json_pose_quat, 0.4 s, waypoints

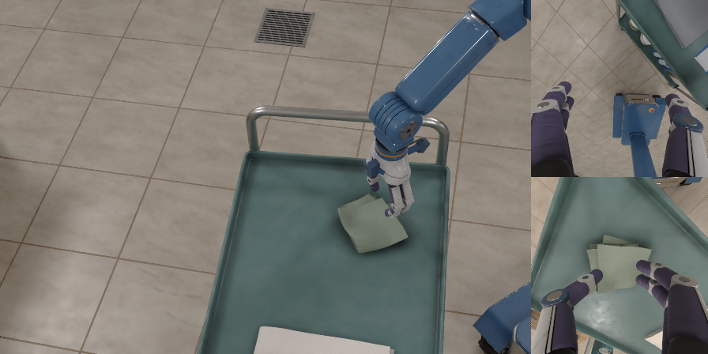R 600 -282 905, 1 -7 -100, 2 100 -7, 46, tips 0 -32 145, 12 31 146, -12 31 147. L 658 225 826, 0 0 -100, 0 -100 0, 126, tips 0 75 145, 12 -74 147, -12 -74 147. Camera 1274 558 2261, -29 -57 -77, -85 52 -7
{"right": {"position": [0.600, -0.282, 0.905], "rotation": [0.006, 0.009, 0.999, -0.035], "gripper": 0.046, "thumb": [0.000, -0.032, 0.145], "index": [0.012, 0.031, 0.146], "middle": [-0.012, 0.031, 0.147]}, "left": {"position": [0.658, 0.225, 0.826], "rotation": [0.000, 1.000, 0.000, -0.002], "gripper": 0.126, "thumb": [0.000, 0.075, 0.145], "index": [0.012, -0.074, 0.147], "middle": [-0.012, -0.074, 0.147]}}

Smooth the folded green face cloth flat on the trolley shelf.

{"right": {"position": [0.594, -0.292, 0.907], "rotation": [0.007, 0.009, 1.000, -0.002], "middle": [-0.012, 0.031, 0.146]}, "left": {"position": [0.659, 0.225, 0.826], "rotation": [0.000, 1.000, 0.000, -0.001]}}
